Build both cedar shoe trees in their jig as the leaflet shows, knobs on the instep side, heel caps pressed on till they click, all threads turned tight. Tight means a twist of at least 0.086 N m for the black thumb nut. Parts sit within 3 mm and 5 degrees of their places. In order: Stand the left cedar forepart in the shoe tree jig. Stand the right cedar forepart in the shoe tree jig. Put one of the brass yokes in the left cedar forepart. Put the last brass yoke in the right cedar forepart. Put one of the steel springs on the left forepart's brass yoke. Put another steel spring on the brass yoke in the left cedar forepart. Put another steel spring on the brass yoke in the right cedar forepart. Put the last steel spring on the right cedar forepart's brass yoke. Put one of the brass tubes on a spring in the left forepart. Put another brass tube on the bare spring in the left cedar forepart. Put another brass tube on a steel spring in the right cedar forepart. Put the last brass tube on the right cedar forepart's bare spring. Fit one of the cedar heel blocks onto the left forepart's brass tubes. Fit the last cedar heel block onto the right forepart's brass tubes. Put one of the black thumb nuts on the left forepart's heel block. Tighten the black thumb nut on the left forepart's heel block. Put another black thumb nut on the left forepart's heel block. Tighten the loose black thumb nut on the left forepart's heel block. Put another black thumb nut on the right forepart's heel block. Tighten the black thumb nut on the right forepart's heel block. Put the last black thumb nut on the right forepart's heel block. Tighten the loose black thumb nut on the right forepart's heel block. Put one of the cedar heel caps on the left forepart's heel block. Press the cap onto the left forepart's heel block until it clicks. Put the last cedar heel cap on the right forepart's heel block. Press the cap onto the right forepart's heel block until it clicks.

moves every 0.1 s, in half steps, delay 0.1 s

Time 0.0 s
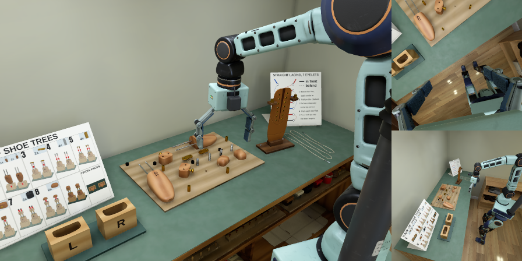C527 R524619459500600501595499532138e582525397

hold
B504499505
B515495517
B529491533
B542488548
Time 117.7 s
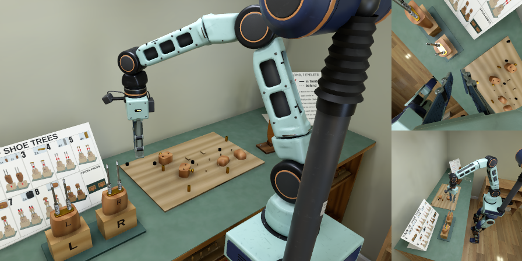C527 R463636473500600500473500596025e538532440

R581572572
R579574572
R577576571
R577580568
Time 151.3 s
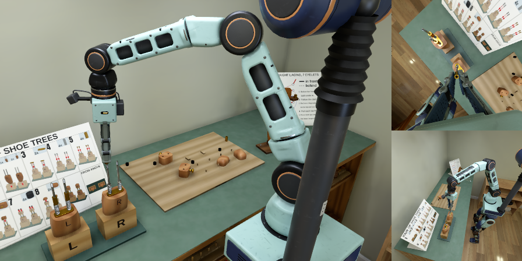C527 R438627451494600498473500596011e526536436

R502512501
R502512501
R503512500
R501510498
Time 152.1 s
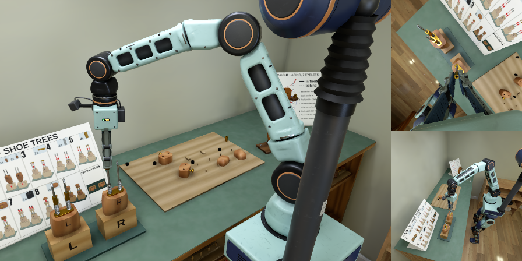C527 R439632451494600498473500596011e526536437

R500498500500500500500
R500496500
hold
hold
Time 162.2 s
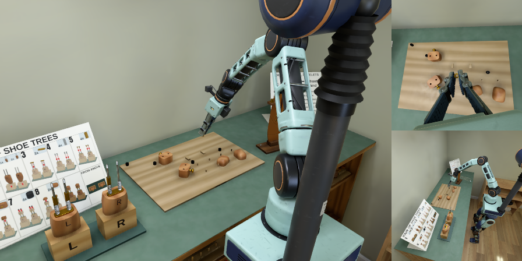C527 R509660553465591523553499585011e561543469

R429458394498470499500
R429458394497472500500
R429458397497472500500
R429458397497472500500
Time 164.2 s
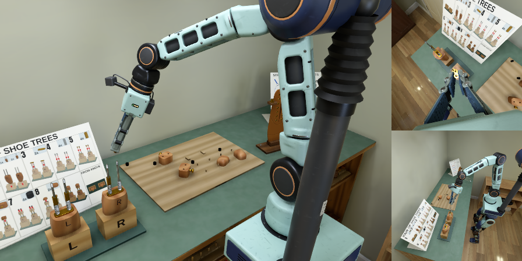C527 R445620456459591495487500599011e551526429

hold
hold
R500500500
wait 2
R500502500500498500500
R500506500
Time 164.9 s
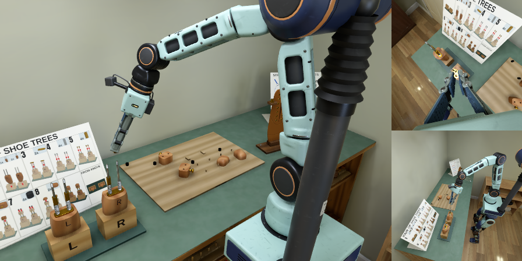C527 R445620456459591495487500599011e551526429

R500510500500500503500
R501512498499500504500
R501510498499500504500
R503510500
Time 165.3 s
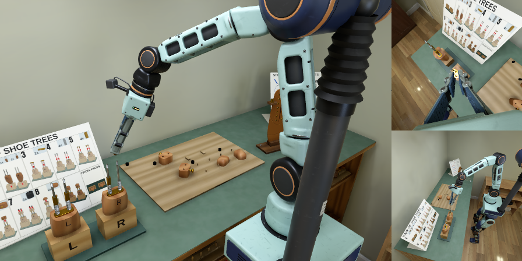C527 R445622456458590494486500599011e551526429

R503512500500500503500
R500510500
R500510500499500502500
R500512500499500504500
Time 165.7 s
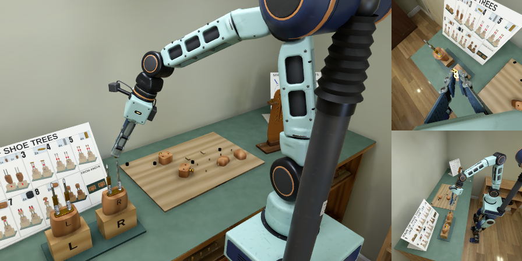C527 R446625456456589494486500599011e551526430

R501512498
R501510498
R501510498
R500512500
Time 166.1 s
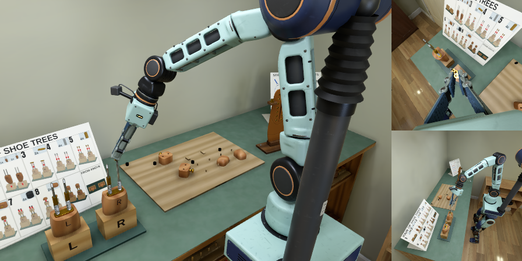C527 R446628456454589494486500599011e551526430

R500510500
R502510501
R502510501
R502512501
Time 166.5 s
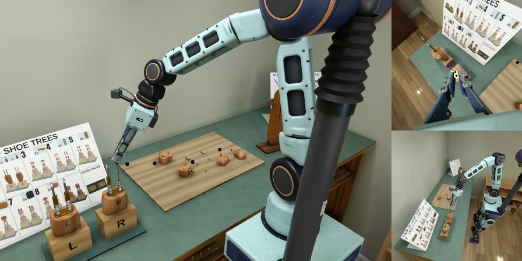C527 R446630456454589494486500599011e550527431

R501512498
R501512498
R500508500
hold
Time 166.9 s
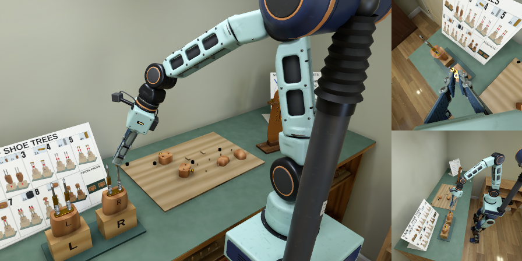C527 R446632456454589494486500599011e550527432

hold
hold
R497506498500500493500
R496516499501500486500
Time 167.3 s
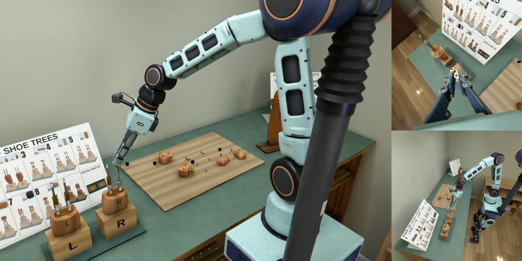C527 R446633456456590494486500599011e549527433

R496530499
R497540500
R502542501
R500540500
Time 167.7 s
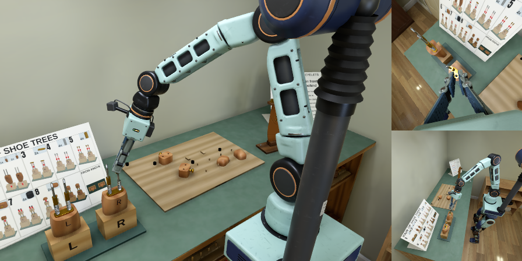C527 R445641456460591494486501599011e544530438

R500532500
R500522500500500500512
hold
R500502500
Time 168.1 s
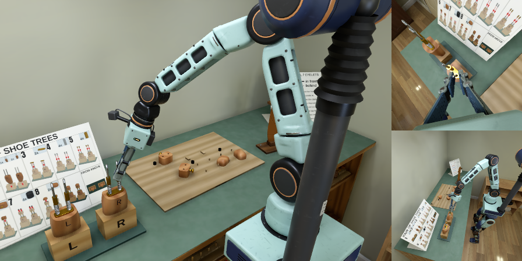C527 R445646456460591494486501599023e542531440

hold
hold
hold
R500488500
R500474500
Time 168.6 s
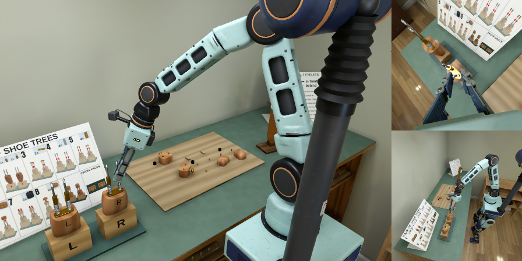C527 R445646456460591494486501599023e542531440

R502452501
R500430500
R500420500
R502426504500498500540
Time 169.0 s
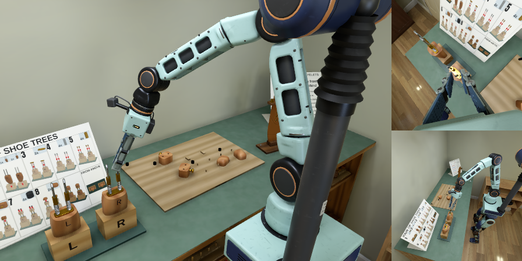C527 R445631456460591494486500599023e548527433

R510450517500500500540
R520478534500500500540
R533510556498500499538
R543534573500502497500
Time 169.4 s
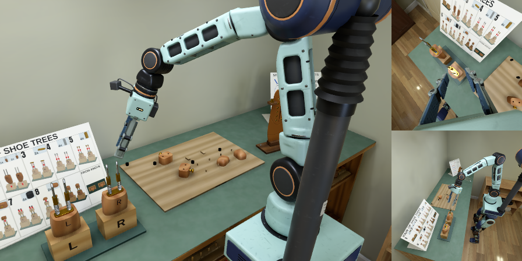C527 R450625463460591494486500599064e551527432

R552554585502504494500
R552560588501508491500
R556564593501512486500
R556564590501514481500
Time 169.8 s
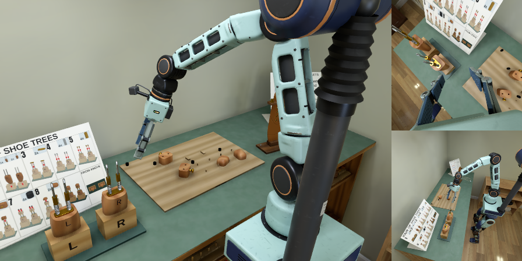C527 R462638483466594496492501600075e549530442

R557566588503516480500
R554564589503516480500
R556564590501516481500
R556566590500516480500
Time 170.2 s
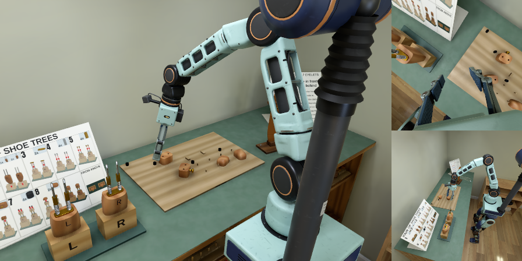C527 R472651500479598499502501600075e545535451

R555568587501516478500
R554570589500516480500
R552570585500514483500
R550568581501512486500
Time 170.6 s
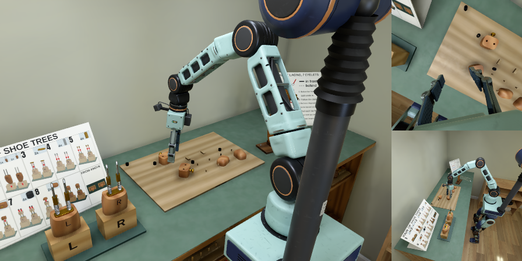C527 R485666520493600500514501599075e539545465

R541562567500508490500
R533554554501504496500
R521540533
R508526516503502500500
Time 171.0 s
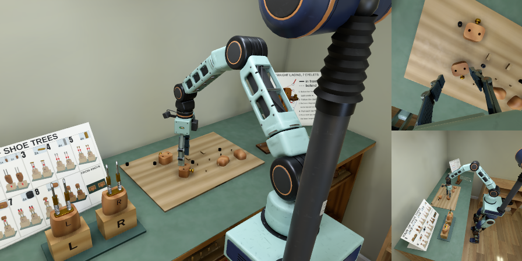C527 R494680534500600499519501598075e537558477

R501512506
hold
hold
hold
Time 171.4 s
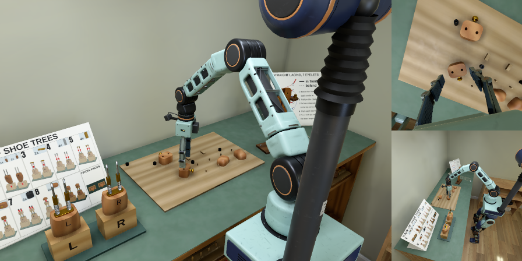C527 R494682534500600500520500598075e536559478

hold
R500510500
R502522501
R500540503
R500550503
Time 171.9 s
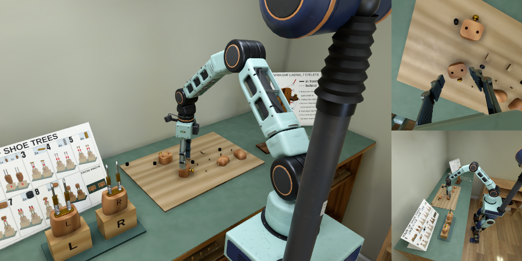C527 R494685534500600500520500598075e535561479

R499544502
R500528500
R500514500
R500504500
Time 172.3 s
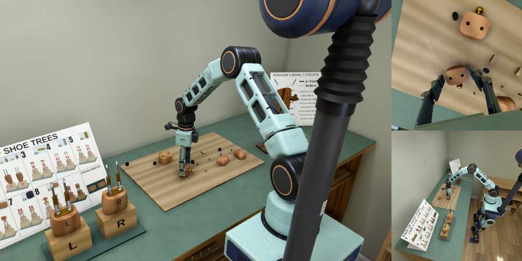C527 R494693535500600500520500598075e534565482

hold
hold
R500500500500500500460
R500500500500500500460
R500500500500500500460
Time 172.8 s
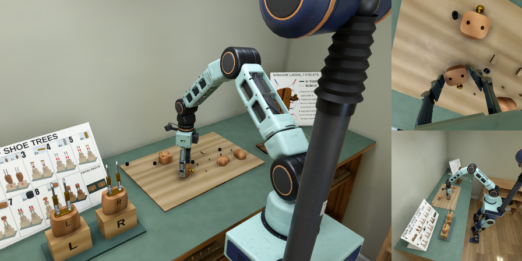C527 R494693535500600500520500598072e534565482

R500500500500500500460
R500500500500500500460
R500500500500500500490
R500500500500500500490
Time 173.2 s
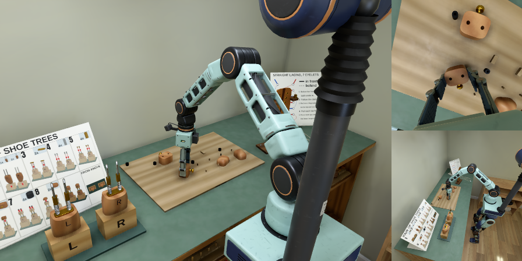C527 R494693535500600500520500598058e534565482

R500500500500500500490
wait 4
R500488500
R500472497
R495446494
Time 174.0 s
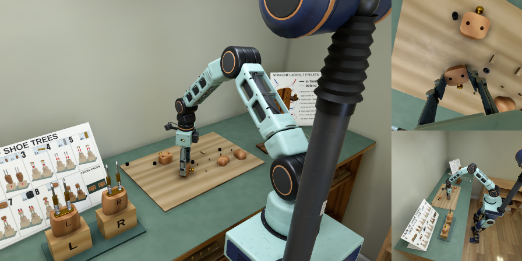C527 R494691535500600500520500598058e534564480

R488426486500502500500
R470412466498504499500
R454410444498506499500
R443412432498510499500
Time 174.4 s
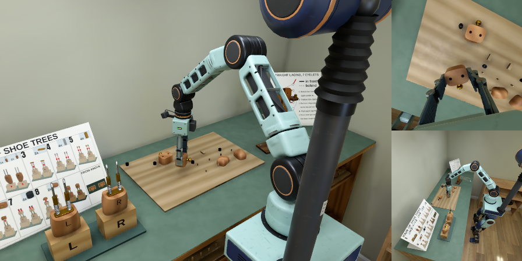C527 R488673528500600500522500597058e534553471

R438414425498514499500
R437418424498518499500
R435420423498520499500
R433420422498522499500
